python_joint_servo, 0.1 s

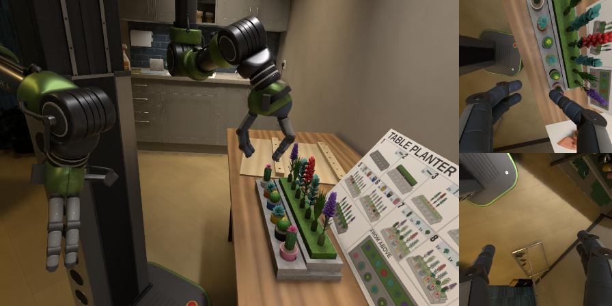R joints -2 -41 117 1 -107 34, 137 -267 119, 7 -35 -93, 89 -40 22, 126, tips 0 -75 146, 12 74 147, -12 74 147. L joints -35 -12 119 -26 -76 -139, 391 55 235, 0 0 -100, 99 10 0, 43, tips 0 30 145, 12 -29 147, -12 -30 146. Torso joints 828. Base. Camera 542 -451 453, -38 83 -40, 89 44 6
right.servo_j([-0.037, -0.719, 2.042, 0.011, -1.867, 0.600])
right.gripper.move(0.126)
right.move_thumb(0.000, -0.075, 0.146)
right.move_index(0.012, 0.074, 0.147)
right.move_middle(-0.012, 0.074, 0.147)
left.servo_j([-0.618, -0.214, 2.077, -0.447, -1.329, -2.432])
left.gripper.move(0.043)
left.move_thumb(0.000, 0.030, 0.145)
left.move_index(0.012, -0.029, 0.147)
left.move_middle(-0.012, -0.030, 0.146)
torso.move(0.828)
base.move(0.000, 0.000, 0.000)

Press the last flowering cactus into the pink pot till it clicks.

left.servo_j([-0.623, -0.232, 2.115, -0.450, -1.348, -2.439])
left.gripper.move(0.042)
left.move_thumb(0.000, 0.031, 0.145)
left.move_index(0.012, -0.030, 0.147)
